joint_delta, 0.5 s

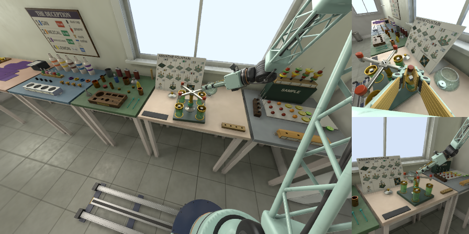R joints 5 33 119 86 50 -132, 782 195 187, 32 74 -59, 84 -50 -18, 20. Torso joints 33. Base. Camera 55 229 660, 64 16 -75, 25 -97 0

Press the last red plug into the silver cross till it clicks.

R482467518518442461480 B500500500
